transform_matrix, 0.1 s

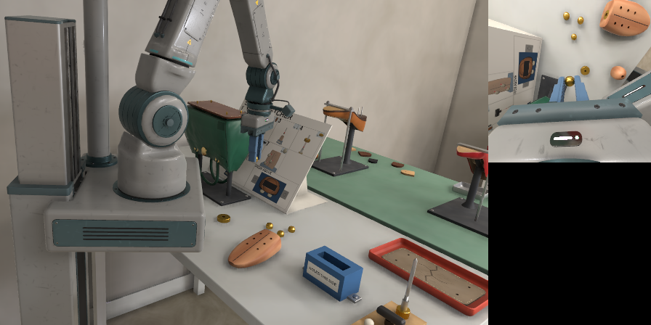R 325 228 190, 1 0 -100, -58 -81 -1, 19. Base. Camera 104 -886 555, 16 93 -32, 99 -14 9
matrix: 0.813 -0.583 0.009 0.325 -0.583 -0.813 0.001 0.228 0.007 -0.005 -1.000 0.190; gripper: 0.019
base: 0.000 0.000 0.000

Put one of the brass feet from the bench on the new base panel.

matrix: 0.986 -0.167 0.006 0.314 -0.167 -0.986 0.002 0.248 0.006 -0.003 -1.000 0.245; gripper: 0.000
